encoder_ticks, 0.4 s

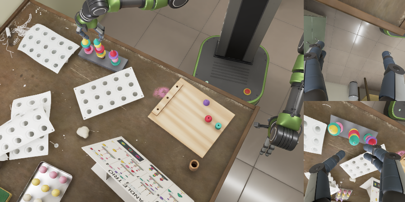R joints 50 21 94 -17 -79 -155, 419 -669 220, 0 1 -100, -23 97 1, 42, tips 0 -30 146, 12 29 147, -12 29 147. L joints -5 46 30 4 -116 6, 627 163 94, 0 0 -100, -100 0 0, 126, tips 0 75 145, 12 -74 147, -12 -74 147. Torso joints 691. Camera 1074 -136 1357, -35 -16 -92, -28 96 -6
2617,2288,3114,1860,1152,279,42,0,-30,146,12,29,147,-12,29,147,1988,2569,2392,2092,732,2115,126,0,75,145,12,-74,147,-12,-74,147,691

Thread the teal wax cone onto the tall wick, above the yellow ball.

2525,2389,3043,1809,1095,349,52,0,-35,146,12,34,147,-12,34,147,1988,2567,2395,2092,730,2115,126,0,75,145,12,-74,147,-12,-74,147,691
